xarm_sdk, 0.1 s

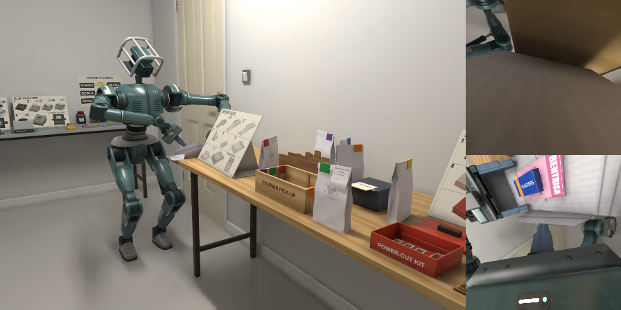R 384 99 53, 4 71 -70, -5 -70 -71, 0. L 467 200 16, -4 -58 -81, 100 -7 0, 83. Base. Camera 2108 -826 435, -78 58 -22, 60 80 0
right.set_servo_cartesian([383.9, 99.3, 53.0, -134.6, 0.4, -3.9])
right.set_gripper_position(0)
left.set_servo_cartesian([467.5, 200.0, 16.3, 179.9, 35.6, 85.7])
left.set_gripper_position(638)
base.move(0.0, 0.0, 0.0)

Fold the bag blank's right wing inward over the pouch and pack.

right.set_servo_cartesian([409.2, 98.0, 48.3, -134.6, 0.4, -3.9])
left.set_servo_cartesian([467.0, 200.7, 7.7, 180.1, 34.8, 85.8])
